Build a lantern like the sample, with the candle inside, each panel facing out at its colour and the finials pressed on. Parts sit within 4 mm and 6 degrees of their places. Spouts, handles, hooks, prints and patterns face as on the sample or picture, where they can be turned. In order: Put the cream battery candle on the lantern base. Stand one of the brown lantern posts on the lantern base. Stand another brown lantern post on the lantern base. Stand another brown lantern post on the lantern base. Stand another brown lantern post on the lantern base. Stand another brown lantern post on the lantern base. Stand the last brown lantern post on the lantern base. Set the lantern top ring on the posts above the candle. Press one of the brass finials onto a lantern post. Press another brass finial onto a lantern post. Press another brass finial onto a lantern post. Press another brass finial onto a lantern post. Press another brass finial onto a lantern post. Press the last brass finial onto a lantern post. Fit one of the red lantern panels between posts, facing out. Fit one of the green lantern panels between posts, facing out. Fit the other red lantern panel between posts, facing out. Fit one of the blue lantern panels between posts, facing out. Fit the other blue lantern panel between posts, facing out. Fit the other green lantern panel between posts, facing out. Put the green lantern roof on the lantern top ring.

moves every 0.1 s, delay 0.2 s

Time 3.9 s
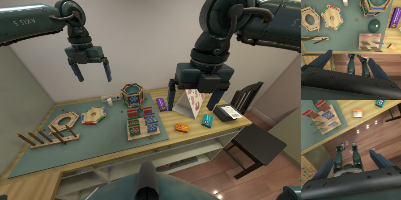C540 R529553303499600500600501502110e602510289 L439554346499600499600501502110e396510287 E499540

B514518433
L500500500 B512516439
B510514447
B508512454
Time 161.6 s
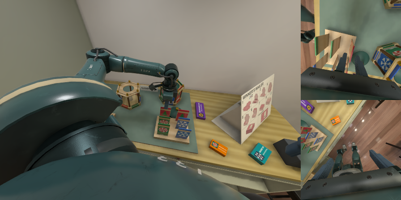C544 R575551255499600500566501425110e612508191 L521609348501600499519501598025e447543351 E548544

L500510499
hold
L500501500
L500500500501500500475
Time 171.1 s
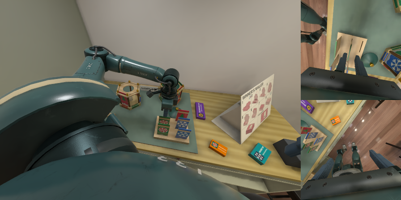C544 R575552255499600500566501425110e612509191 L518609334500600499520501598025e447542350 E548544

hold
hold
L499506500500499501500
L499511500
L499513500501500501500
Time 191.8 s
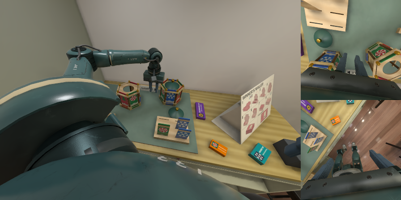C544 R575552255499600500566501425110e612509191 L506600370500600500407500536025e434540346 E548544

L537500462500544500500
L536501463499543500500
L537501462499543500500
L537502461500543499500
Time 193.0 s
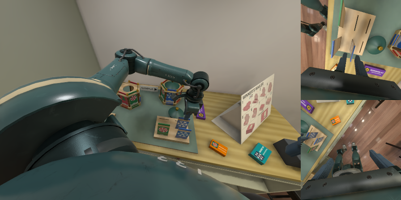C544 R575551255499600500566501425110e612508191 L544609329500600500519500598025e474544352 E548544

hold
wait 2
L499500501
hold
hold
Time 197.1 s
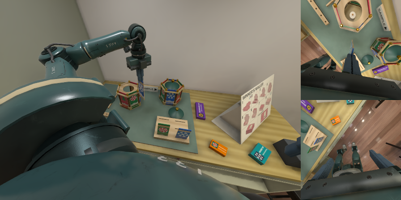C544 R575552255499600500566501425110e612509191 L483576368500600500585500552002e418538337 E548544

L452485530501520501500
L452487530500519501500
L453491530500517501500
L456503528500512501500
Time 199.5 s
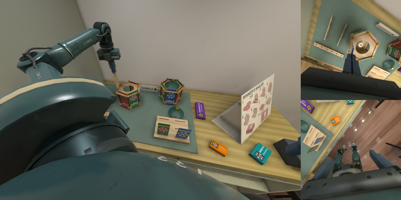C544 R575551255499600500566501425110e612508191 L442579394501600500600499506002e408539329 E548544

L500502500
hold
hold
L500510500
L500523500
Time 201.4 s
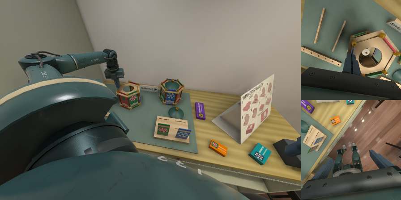C544 R575552255499600500566501425110e612509191 L442608394500600500600500506002e408540329 E548544

L500505500
L500505500
L500505500
L500505500
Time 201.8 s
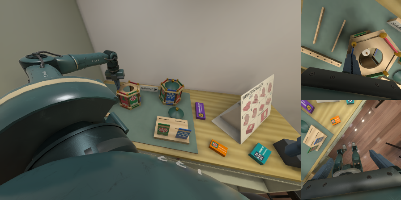C544 R575552255499600500566501425110e612509191 L442610393500600500600500506002e408540329 E548544

L500504500
L500503500
hold
L500500500
hold
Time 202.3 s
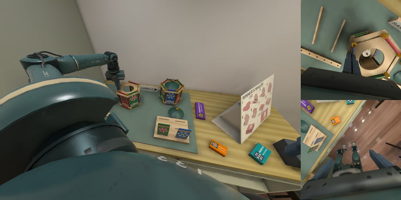C544 R575552255499600501566501425110e612509191 L442611394500600500600500506002e409540329 E548544

hold
hold
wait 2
L500500500500500500513
hold
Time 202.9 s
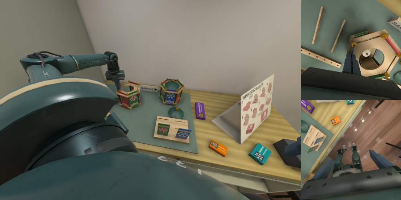C544 R575552255499600500566501425110e612509191 L442611393500600500600500506002e409540329 E548544

hold
hold
hold
hold
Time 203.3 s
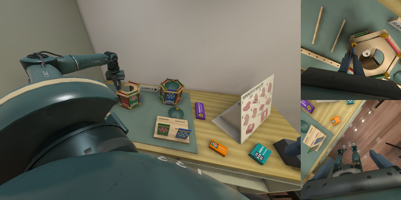C544 R575552255499600500566501425110e612509191 L443611393500600500600500506015e409540329 E548544

L500500500500500500510
L501493500
L501483499
L512476491500503500500
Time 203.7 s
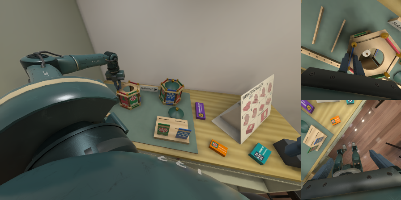C544 R575552255499600500566501425110e612509191 L442611393500600500600500506020e409540329 E548544

L528476478500508500500
L541482468500515500500
L546491465500521500500
L548498463500526500500
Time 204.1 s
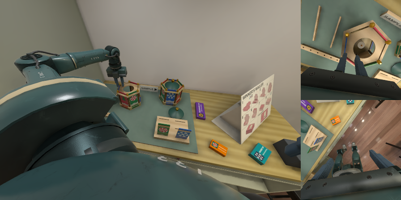C544 R575552255499600500566501425110e612509191 L453601385500600500600500494025e407540327 E548544

L548500463499528500500
L549501462499529499500
L549501462499529499500
L549501462500529499500
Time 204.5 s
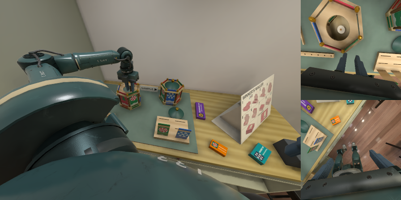C544 R575552255499600500566501425110e612509191 L470600372500600500592500461025e408540329 E548544

L548500463500529500500
L549500462500529500500
Re500500500 L549501462499528499500e535498524
L548501462499528499500
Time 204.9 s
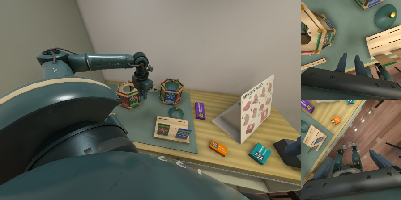C544 R575552255499600500566501425110e612509191 L490600355500600501567500426025e417540336 E548544

L548500463500528499500
L548501461499529500500
L548500461499529500500
L548500461500528499500
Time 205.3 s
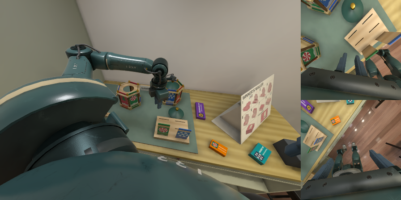C544 R575552255499600500566501425110e612509191 L511601339501600500531500405025e434539346 E548544

L548502462500526499500e560499510
L546507463499521499500e560500504
L541513466499514499500
L530518475499507499500
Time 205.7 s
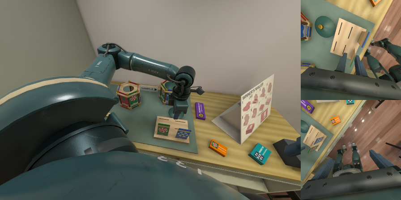C544 R575552255499600500566501425110e612509191 L533602322500600499488499401025e465539353 E548544

L515520488500502500500
L504516497
hold
L500501500
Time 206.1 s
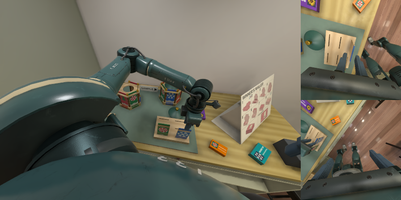C544 R575552255499600500566501425110e612509191 L541609315500600499481499402025e476542352 E548544

L500500500
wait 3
L499500500
hold
hold
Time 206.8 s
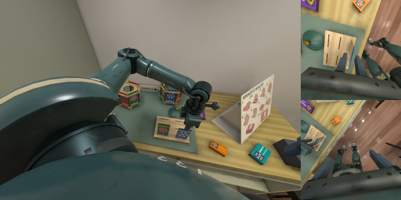C544 R575552255499600500566501425110e612509191 L541610315501600499482499402025e477543352 E548544

L500501501
L500506501500501501500
L499511501501501502500
L500512500
L500510500
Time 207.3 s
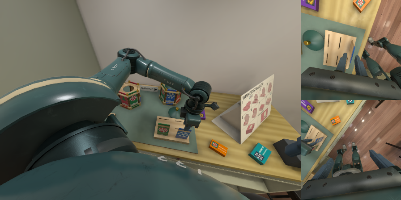C544 R575552255499600500566501425110e612509191 L541611315500600499481499402025e477544352 E548544

L500506500
hold
hold
L500499500500500500475
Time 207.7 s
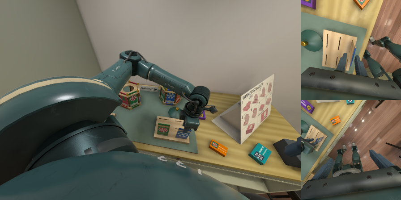C544 R575552255499600500566501425110e612509191 L541615315499600500481500402025e478546351 E548544

hold
hold
hold
hold
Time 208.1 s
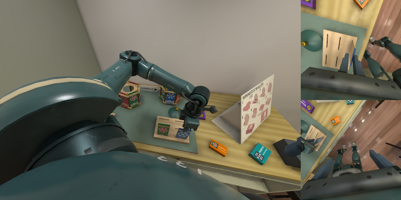C544 R575552255499600500566501425110e612509191 L541615315499600500481500402010e478545351 E548544

hold
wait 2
L500489500
L499476501500499500500
L493463509500497500500
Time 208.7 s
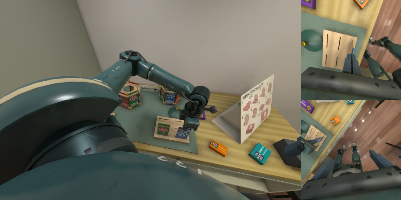C544 R575552255499600500566501425110e612509191 L541615315499600500481500402002e478545351 E548544

L485457519500493500500
L475461532500484500500
L467471541500475500500e452487500
L464478545500469500500e448491497
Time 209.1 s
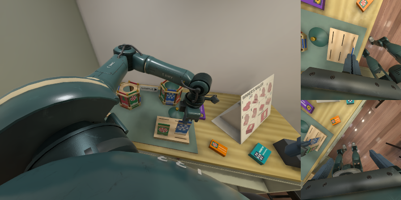C544 R575552255499600500566501425110e612509191 L538601319499600500486500401002e472539352 E548544

L463480545500467500500e451492493
L462481546500467501500
L463481546500467501500
L463482546501467501500
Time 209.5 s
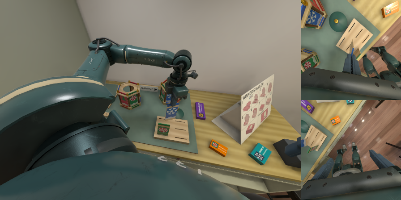C544 R575551255499600500566501425110e612509191 L524590337500600500527500404002e450534351 E548544

L463482546501467501500
L462481546501467500500
L462482545500467500500
L463482545500467500500e484497492
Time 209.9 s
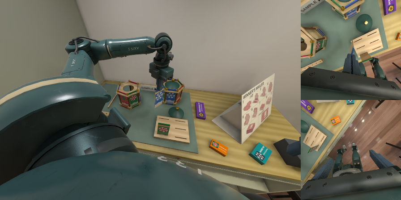C544 R575551255499600501566501425110e612508191 L508581356500600500569500428002e435534347 E548544

L464482545501467501500
L463482545501467501500
L463485545501470501500
L464491544500477501500
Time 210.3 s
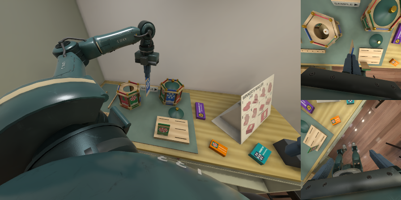C544 R575552255499600501566501425110e612509191 L492575375500600500595500469002e427535343 E548544

L468501539500486501500
L480511525501494500500
L492517511
L499513502
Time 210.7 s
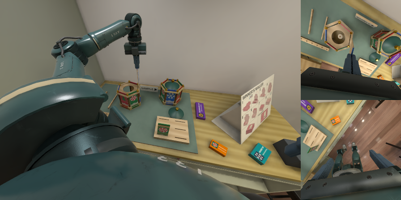C544 R575552255499600500566501425110e612509191 L477571393499600499600501504002e427535343 E548544

L501505500
hold
hold
hold
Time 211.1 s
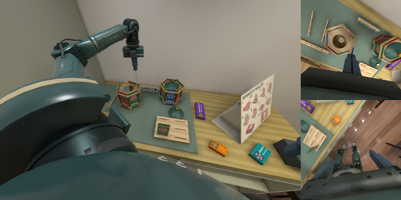C544 R575552255499600500566501425110e612509191 L475576396499600500600501505002e426536342 E548544

hold
L501500500
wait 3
L501504500
L501507500499499500500
L501510500
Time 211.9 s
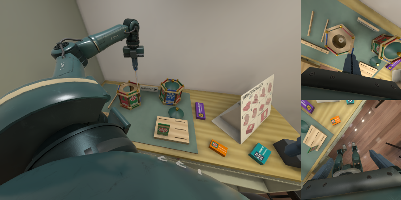C544 R575552255499600500566501425110e612509191 L476576396499600500600501505002e426536343 E548544

L500511500
L500511500
L500509500
hold
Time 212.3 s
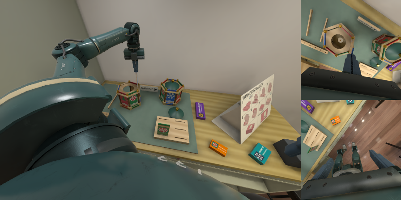C544 R575552255499600500566501425110e612509191 L476579396499600499600501506002e426536343 E548544

L500502500
hold
hold
L500510500
L500522500
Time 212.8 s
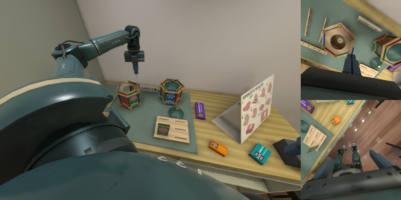C544 R575552255499600500566501425110e612509191 L476582396499600499600501506002e426537342 E548544

L499535499501500500500
L499542499
L499543499
L499537500
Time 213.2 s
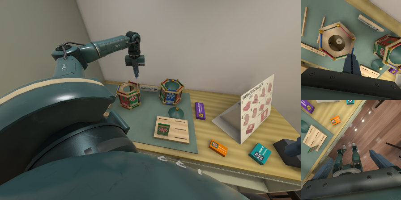C544 R575552255499600500566501425110e612509191 L476590396499600499600501506002e425538342 E548544

L500527500
L500516500
L500507500
hold
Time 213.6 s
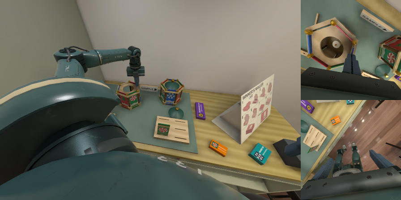C544 R575552255499600500566501425110e612509191 L476607396500600500600500506002e426541342 E548544

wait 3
L500500500
L501501499
L501502499
L501504500
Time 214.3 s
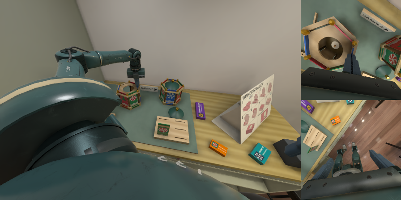C544 R575552255499600500566501425110e612509191 L476608396500600500600500506002e426541342 E548544

L500505500
L500505500
L500504500
L500504500
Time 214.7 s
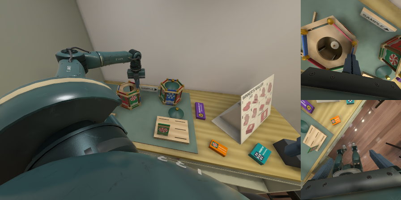C544 R575552255499600500566501425110e612509191 L476609396500600500600500506002e426541342 E548544

L500505500
hold
L500500500
hold
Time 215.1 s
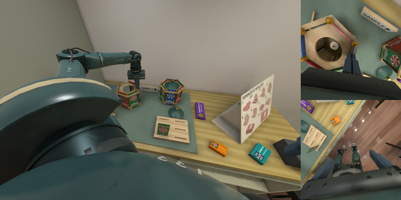C544 R575552255499600500566501425110e612509191 L476611396500600500600500506002e426541343 E548544

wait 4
L500500500500500500513
hold
hold
hold
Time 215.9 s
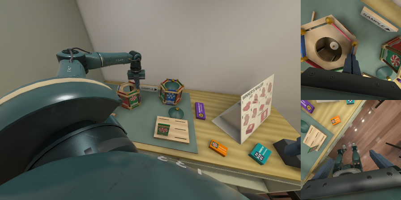C544 R575552255499600500566501425110e612509191 L476611396500600500600500506002e426541342 E548544

hold
hold
L500499500500500500510
L500490499
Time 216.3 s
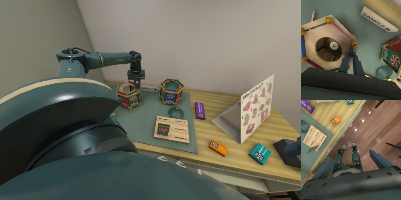C544 R575552255499600500566501425110e612509191 L476611396500600500600500506015e426541342 E548544

L502480497500499500500
L510475482500494500500
L519477465500487500500
L524485453500479500500
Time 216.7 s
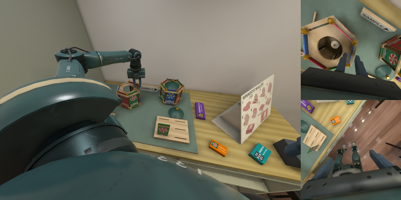C544 R575552255499600500566501425110e612509191 L476607395500600500600500506025e425541342 E548544

L526493449500473500500
L528499447500470499500
L528501447499469499500
L529501446499469499500
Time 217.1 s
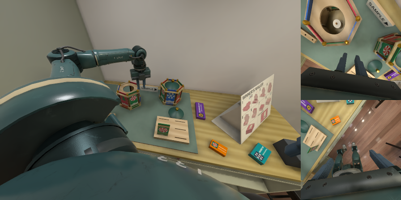C544 R575552255499600500566501425110e612509191 L485600377499600500594500534025e422540340 E548544

L529501446499470500500
L529501446499470500500
L528502447499470499500e522499513
L529503446499469499500e528498515
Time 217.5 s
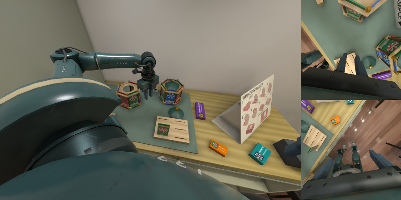C544 R575552255499600500566501425110e612509191 L497600355500600500571500571025e424540341 E548544

L529504446499470499500
L527509450499476499500
L523515456499483499500
L515519471499491500500
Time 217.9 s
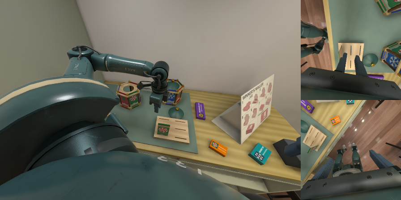C544 R575552255499600500566501425110e612509191 L509601332500600500534500594025e436540347 E548544

L506520487
L501513497
L500506500
hold
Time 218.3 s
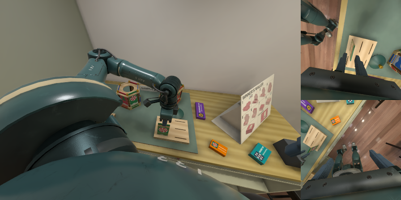C544 R575552255499600500566501425110e612509191 L515608319499600500519501598025e448544351 E548544

hold
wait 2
L500499501
L499499501
hold
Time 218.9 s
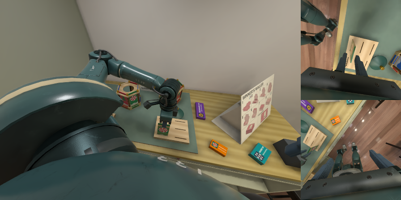C544 R575552255499600500566501425110e612509191 L515610319500600499519501598025e448545351 E548544

hold
hold
L501506500500499500503
L501512500
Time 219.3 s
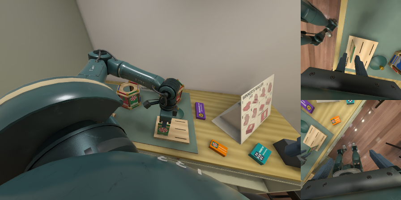C544 R575552255499600500566501425110e612509191 L515610319500600499519501598025e448545351 E548544

L500513500
L500510500
L500506500
hold
